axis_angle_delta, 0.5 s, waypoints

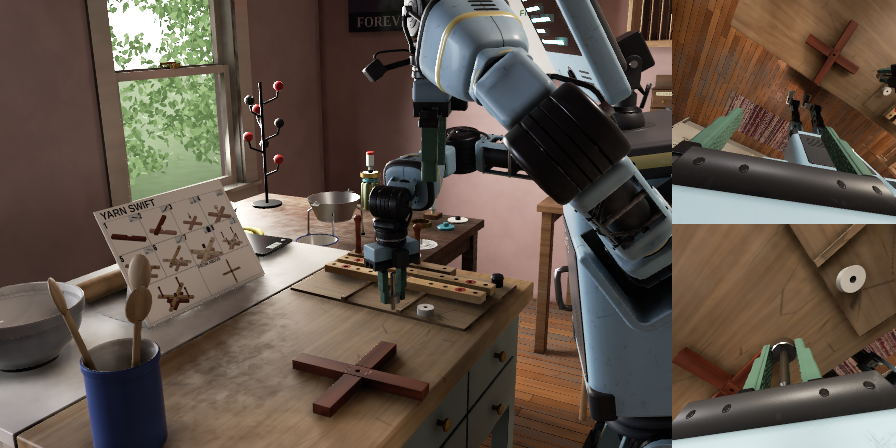R 432 -119 101, -1 -1 -100, -75 -67 2, 31. L 307 272 465, 0 0 -100, 0 -100 0, 110. Base. Camera 212 1215 645, 24 -93 -27, -97 -24 -3

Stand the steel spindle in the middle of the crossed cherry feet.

right position: 3.3 16.3 -1.8; rotation: -0.32 -0.95 -0.05 0.7; gripper: 0.0
left position: 0.0 0.0 0.0; rotation: -0.75 0.66 0.04 0.1
base: 0.0 0.0 0.0
